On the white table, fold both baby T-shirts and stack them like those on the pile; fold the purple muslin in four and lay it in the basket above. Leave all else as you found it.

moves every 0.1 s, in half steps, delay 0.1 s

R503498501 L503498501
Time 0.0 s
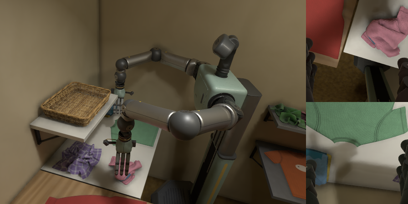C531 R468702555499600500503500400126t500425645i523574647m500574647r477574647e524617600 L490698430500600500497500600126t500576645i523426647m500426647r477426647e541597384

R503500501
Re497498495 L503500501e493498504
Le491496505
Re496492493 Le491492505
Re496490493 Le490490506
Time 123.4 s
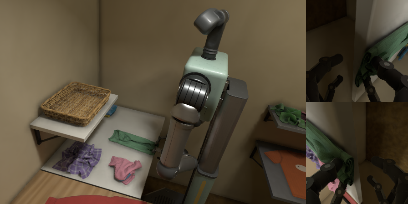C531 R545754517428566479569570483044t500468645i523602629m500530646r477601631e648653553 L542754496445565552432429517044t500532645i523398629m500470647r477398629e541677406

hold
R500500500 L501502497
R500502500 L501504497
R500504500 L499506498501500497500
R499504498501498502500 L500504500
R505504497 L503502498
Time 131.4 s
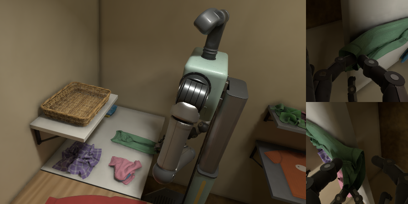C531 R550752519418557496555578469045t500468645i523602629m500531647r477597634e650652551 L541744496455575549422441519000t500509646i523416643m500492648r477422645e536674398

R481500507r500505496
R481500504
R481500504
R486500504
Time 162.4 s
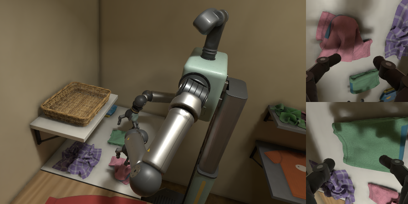C531 R482725529462592499590537478070t500455645i523602630m500543647r477602629e585676558 L491716447470593522409466523050t500535645i523398630m500467647r477402633e513630354

R488500500500498500500 Lr500496496 B494501495
R486500499 B492501495
R481498499500496500500 B491501494
R478498499 B490501492
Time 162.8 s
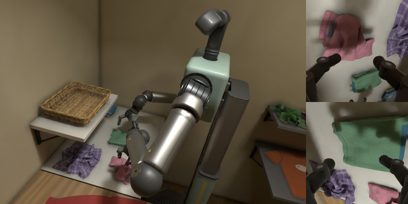C531 R481725529462592498590537478070t500455645i523602630m500543647r477602629e585676556 L493716447471593522409466524050t500535645i523398629m500467647r477402633e514630354

R476498498501496502500 Lr500496496 B489502491
R473500497 B488502491
R469498499500496500500 B487502490
R470498496500496500500 B486502489
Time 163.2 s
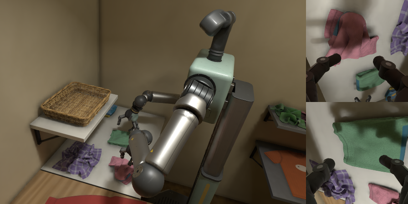C531 R481725529461592499590537478070t500455645i523602630m500543647r477602629e586676554 L497716447471593523410466526050t500535645i523398629m500467647r477402634e515630354

R467498498500496500500e468496493 Lr500496496 B485502489
R467498498498494501500 B485502489
R464498498 B485502488
R464498498500496500500 B484503488
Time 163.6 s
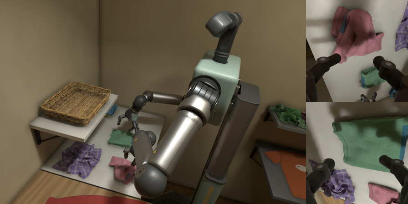C531 R481725529462592498590537479070t500455645i523602630m500543647r477602629e587675550 L502716447472593524411465529050t500535645i523398629m500467647r477403634e517630353

R463498496500494500500 Lr500496497 B484503488
R461498497501494502500 B483503487
R464498498501496502500 B483502487
R462498499500496500500 Lr500496496 B483502487
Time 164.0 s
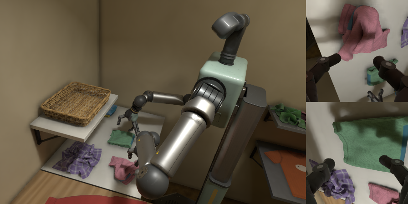C531 R481725529461592498590538479070t500455645i523602630m500543647r477602629e588672547 L507716447473593525412466533050t500535645i523398629m500467647r477401632e519630353

R464498498500494500500 B484502487
R464498498 Lr500496497 B484503488
R464500498500496500500 Lr500497498 B484503488
R466498497498496501500 Lr500496497 B485502488
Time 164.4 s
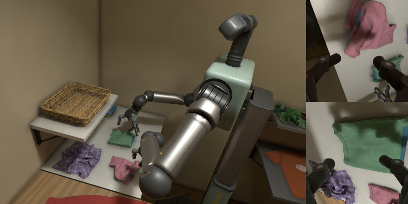C531 R481725529462592499590537478070t500455645i523602630m500543647r477602629e589669544 L513716447474593526413466536050t500535645i523398629m500467647r477399631e521630352

R467496498498496501500 Lr500499499 B486502489
R470498501500496500500 B486502490
R473498497501496502500e471486494 B487502490
R473498497501496502500e473486493 B488502490
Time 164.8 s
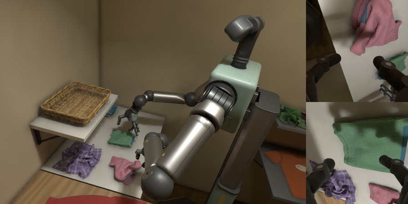C531 R481725530462592498590537478070t500455645i523602630m500543647r477602629e589665541 L518716447475593527415466539050t500535645i523398629m500467647r477398629e523630351

R477498500500496500500 B489502492
R478498499 B490501493
R483498498500498500500 B491501493
R487498501 B493501494
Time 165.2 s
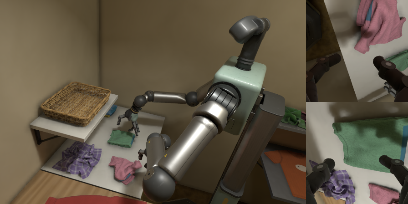C531 R481725529462592498590537478070t500455645i523602630m500543647r477602629e589662538 L521716446475593528416466541050t500535645i523398629m500467647r477398629e524630351

R489498502500498500500 B494501496
R490498499 B495501497
R495498499 B497501497
R500498500
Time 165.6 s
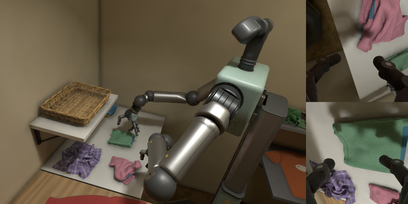C531 R481725529462592498590537478070t500455645i523602630m500543647r477602629e589660536 L523716446476593528416466542050t500535645i523398629m500467647r477398629e525630351

B499500499
hold
hold
hold
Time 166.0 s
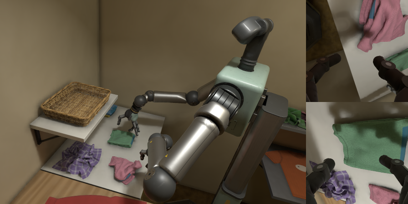C531 R481725530462592499590537478070t500455645i523602630m500543647r477602629e590660536 L523716446476593528416466542050t500535645i523398629m500467647r477398629e525630351

hold
hold
Rt500499500i500499500m500501500
Rt500493502i500494505m500507502r500494505
Rt500485503i500485511m500517502r500484512
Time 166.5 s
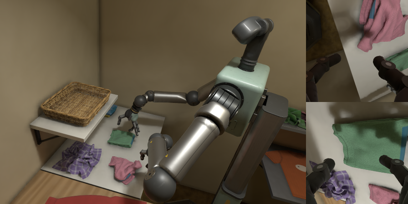C531 R481725530462592499590537478071t500455645i523601631m500543647r477602629e590660536 L523716446476593528416466542050t500535645i523398629m500467647r477398629e525630351

Rt500476501i500479512m500526500r500478514
Rt500478499i500482509m500519499r500478512
Rm500514498r500485507
Rt500490498i500495502m500507499
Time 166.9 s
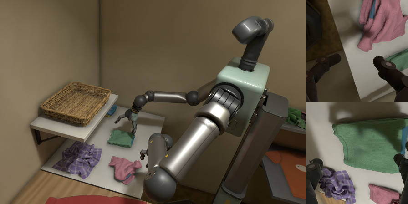C531 R481725530462592499590537478119t500432647i523577645m500568648r477579644e590660536 L523716446476593528416466542050t500535645i523398629m500467647r477398629e525630351

Rt500494498m500505499
hold
R502500499t500502499i500496500m500498499r500496500
R498504492499496505500t500506500i500493500m500494500r500493501
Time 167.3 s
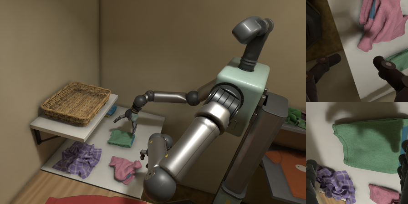C531 R481725530462592499590537478126t500425645i523575647m500574647r477574646e590660536 L523716446476593528416466542050t500535645i523398629m500467647r477398629e525630351

R495510487499494510500t500509500i500491500m500491500r500490500
R494512485499494510500t500510500i500490500m500490500r500490500
R494512485499494510500t500509500i500490500m500489500r500489500
R494512485499494510500t500508500i500489500m500489500r500490500
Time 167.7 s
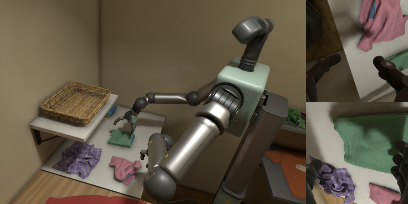C531 R479728527457590496589542481109t500436645i523563647m500563647r477562647e591660536 L523716446476593528416466542050t500535645i523398629m500467647r477398629e525630351

R496514486500496507500t500506500i500489500m500489500r500489500
R500516493500498504500t500506500i500489500m500489500r500489500
R503520498t500506500i500489500m500489500r500489500
R504520502t500507499i500496500m500496500r500495500
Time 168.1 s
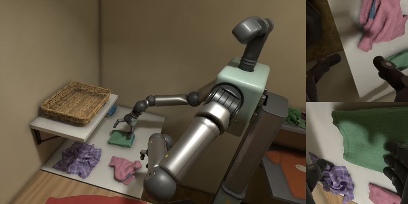C531 R478731525453588495587546483089t500443646i523550647m500549647r477549647e592661536 L523716446476593528416466542050t500535645i523398629m500467647r477398629e525630351

R503518501499500503500t500508499i500496500m500496500r500495500
R504520500t500509500i500497500m500497500
R505518501501500502500t500503500r500497500
Rt500499500i500500499m500500499r500499500
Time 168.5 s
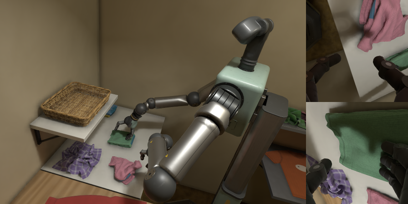C531 R478736525452588495587547483075t500451645i523544647m500544647r477544647e592661536 L523716446476593528416466542050t500535645i523398629m500467647r477398629e525630351

R503500501t500501500i500499500m500499500
Rt500504500
Rt500512500i500494500m500494500r500494500
R502500499t500502500i500499500m500499500r500500499
R500508500t500501500i500501500m500501500r500501500
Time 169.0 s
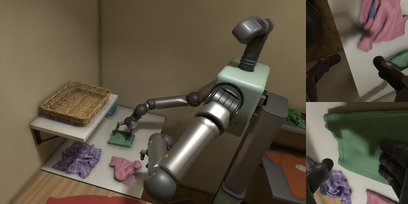C531 R478737525452587495587547483070t500454645i523542647m500542647r477542647e592661536 L523716446476593528416466542050t500535645i523398629m500467647r477398629e525630351

R498516501i500502500
R498520501
R498516501
R501508502
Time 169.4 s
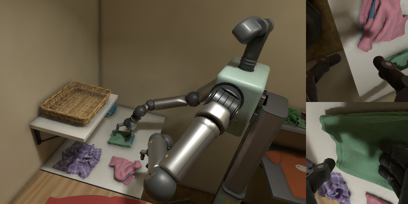C531 R478740525452588495587547483069t500456645i523543647m500543647r477543647e590660534 L523716446476593528416466542050t500535645i523398629m500467647r477398629e525630351

R503500501i500501500
hold
hold
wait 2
Ri500502500
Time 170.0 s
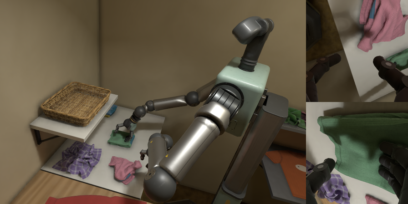C531 R477741525452588495587547483069t500456645i523543646m500543647r477543647e589660534 L523716446476593528416466542050t500535645i523398629m500467647r477398629e525630351

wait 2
R511498498r500501500
R528498496
R544500493498502501500
R553500492
R553500492500502500500m500501499
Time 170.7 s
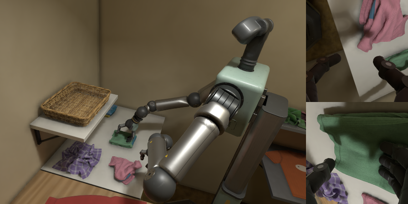C531 R482741524452587495587547483069t500456645i523543646m500543647r477543647e595663536 L523716446476593528416466542050t500535645i523398629m500467647r477398629e525630351

R551502492500504500500
R548500491
R549500493500502500500m500501500
R552502493500502500500
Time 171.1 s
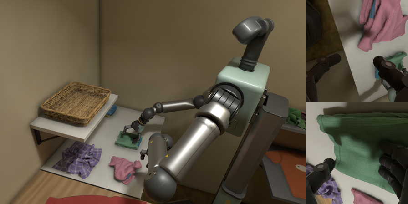C531 R492741522452587496586547481069t500456645i523543646m500543646r477543647e605667538 L523716446476593528416466542050t500535645i523398629m500467647r477398629e525630351

R552500493m500500501
R551500492500502500500i500502501
R551500492
R551502492500502500500
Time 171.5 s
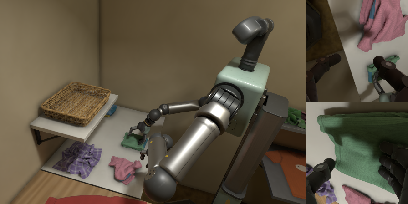C531 R502741520452587497586547480069t500456645i523543647m500543647r477543647e615670541 L523716446476593528416466542050t500535645i523398629m500467647r477398629e525630351

R549500493i500503500
R551500492500504500500m500501500
R551500492
R551500492500502500500
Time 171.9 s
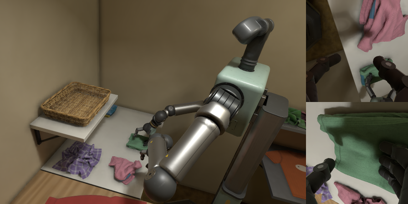C531 R512741519452588498586547478069t500456645i523543647m500543647r477543647e625672543 L523716446476593528416466542050t500535645i523398629m500467647r477398629e525630351

R552502493
R549502493498502501500
R549500493500504500500
R543500494
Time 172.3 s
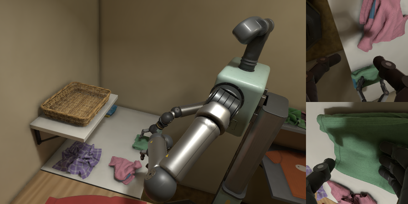C531 R522741517452587498585547477069t500456645i523543647m500543647r477543647e634672545 L523716446476593528416466542050t500535645i523398629m500467647r477398629e524630351

R526500497
Ri500503499
hold
hold
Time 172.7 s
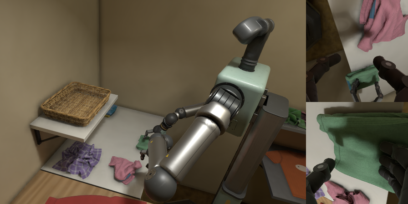C531 R528741516452588499585547476069t500456645i523543647m500543647r477543647e638671547 L524716446476593528416465542050t500535645i523398629m500467647r477398629e524630351

hold
hold
R506488499503500505500i500501501r500499500
R510478497505498509500t500504500i500496501m500496500r500496500
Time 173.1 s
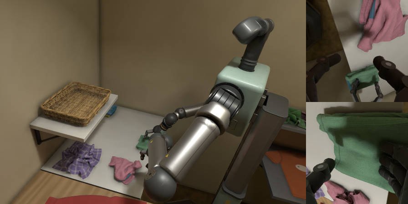C531 R528741516452588500585547476069t500456645i523544646m500543647r477543647e638671546 L523716446476593528416466542050t500535645i523398629m500467647r477398629e524630351

R511474496505498509500t500507500i500492501m500495500r500495500
R513476495506498510500t500504500i500490500m500495500r500495500
R525484495505498513500t500505500i500495500m500495500r500495500
R535494493504500514500t500505500i500496500m500495500r500495500
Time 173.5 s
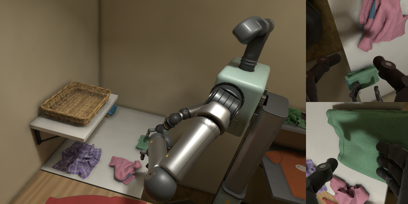C531 R530736515445584503582554480061t500460645i523536647m500538647r477538647e641669550 L523716446476593528416466542050t500535645i523398629m500467647r477398629e524630351

R541498490504500514500m500495500r500496500
R542498489505500516500t500507499i500495500r500497500
R542500492505500516500t500501500i500499500m500499500r500499500
R542500489504500514500t500501500m500499500r500499500
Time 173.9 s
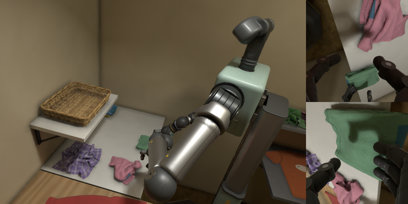C531 R538736513437577504576563481050t500466645i523533647m500534647r477534647e648666555 L524716446476593528416466542050t500535645i523398629m500467647r477398629e524630351

R541500490502500515500
R539502491503500517500
R528516493506500518500
R517530497505500520500
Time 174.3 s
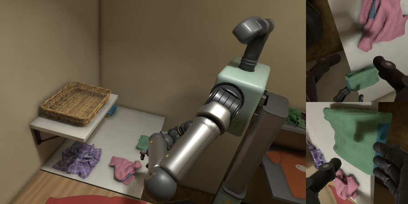C531 R546736511429570506568571483050t500466645i523533647m500533647r477533647e655665555 L523716446476593528416466542050t500535645i523398629m500467647r477398629e524630351

R512536497505500520500
R512538497505498520500
R512538497504498519500
R512534497504500519500
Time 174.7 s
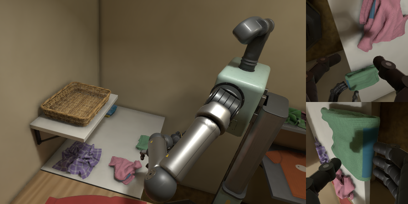C531 R548744511419558508557581486050t500466645i523533647m500533647r477533647e658667550 L523716446476593528416466542050t500535645i523398629m500467647r477398629e524630351

R508520498503500512500
hold
hold
hold
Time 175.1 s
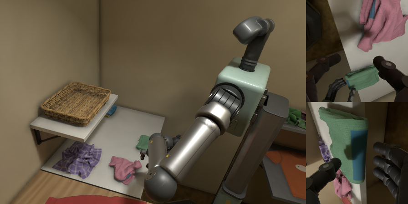C531 R549748510415552508551585487050t500466645i523533647m500533647r477533647e658669546 L523716446476593528416466542050t500535645i523398629m500467647r477398629e524630351

hold
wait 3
R497508502499500503500
R492514502501500506500
R489516502501500506500
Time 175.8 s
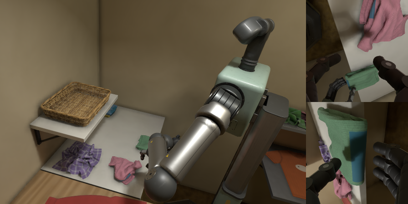C531 R548749511414551508550586487050t500466645i523533647m500533647r477533647e657669546 L523716446476593528416466542050t500535645i523398629m500467647r477398629e524630351

R490516499501500506500
R489512502502500508500
R489504502502500508500
hold
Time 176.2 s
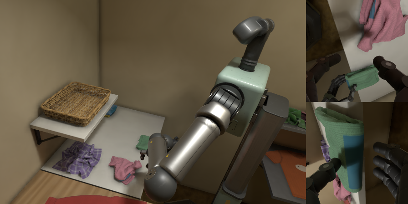C531 R546752511412546509545588489050t500466645i523533647m500533647r477533647e655671542 L523716446476593528416466542050t500535645i523398629m500467647r477398629e524630351

hold
hold
R501500502t500504500i500496500m500496500r500496500
R498500501t500507500i500493500m500493500r500493500
Rt500510500i500490500m500490500r500490500
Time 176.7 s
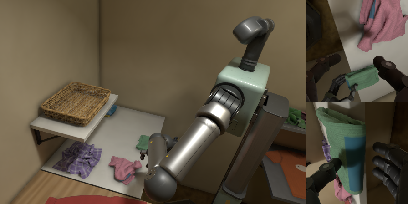C531 R545752511411545509544589489047t500467645i523532647m500531647r477532647e654672542 L523716446476593528416466542050t500535645i523398629m500467647r477398629e524630351

R498498501t500512500i500488500m500489500r500489500
Rt500513500i500488500m500488500r500488500
R498498501t500513500i500488500m500488500r500488500
Rt500504498i500497499m500498499r500498499
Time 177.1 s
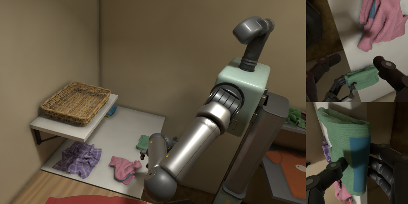C531 R544752511411545509544589489022t500479645i523519647m500519647r477519647e653672542 L523716446476593528416466542050t500535645i523398629m500467647r477398629e524630351

R498498501t500510496i500494498m500495498r500495498
Rt500515494i500492497m500492497r500492497
R498498501t500516495i500491498m500491498r500491498
R498500501
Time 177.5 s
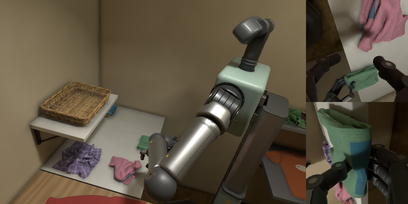C531 R543752511411545509544589489006t500489643i523511645m500512645r477512645e653672542 L523716446476593528416466542050t500535645i523398629m500467647r477398629e524630351

R498500501t500509496i500496499
Rt500510496i500496499m500492498r500497500
R499500503
Rt500509496
hold
Rt500507497i500498499m500493498
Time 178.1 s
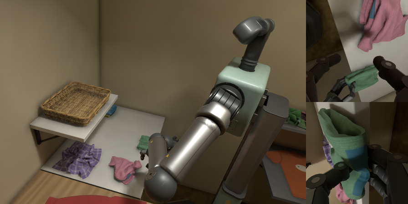C531 R543751511411545509544589489005t500490643i523508645m500513646r477508645e653672542 L523716446476593528416465542050t500535645i523398629m500467647r477398629e524630351

Rt500506498i500499500m500494498r500499500
Rt500505498r500501500
Rt500505498
Rt500504499i500499500m500495499
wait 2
R500500500t500504499i500499500
R498494501t500507497i500498499m500494498r500498500
R496484500499500498500t500512495i500495498m500491497r500496499
R492476502499500494500r500495499
R492472502499500494500t500512495i500494498
